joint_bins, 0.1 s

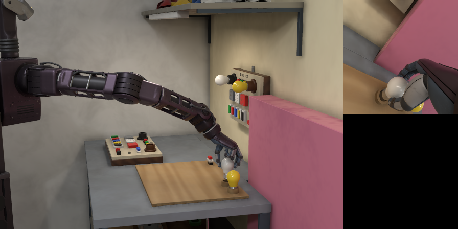R joints 87 70 -118 56 75 -37 55, 487 -606 86, 0 -1 -100, 62 -78 1, 39, tips 13 13 104, 20 64 105, 5 64 105, -9 34 48, -18 35 43. Torso joints 711. Base. Camera -833 -1565 564, 72 67 -18, 68 -74 -2

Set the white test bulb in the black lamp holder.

138 135 131 139 123 119 123 75 128 128 128 128 128 128 128 128 128 128 128 128 128 128 128 128 128 128 128
